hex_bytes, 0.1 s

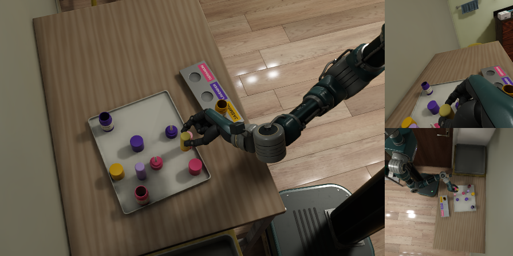R 6 923 458, -80 58 -18, -22 0 98, 11, tips 15 28 124, 15 63 125, 6 44 66, -10 41 58, -21 40 53. Camera 1896, 2 89 46, 100 -2 0

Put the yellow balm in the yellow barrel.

7A78B77207E47F1807FFF8008008008008008008018017E97F48087F77FA80C7F1
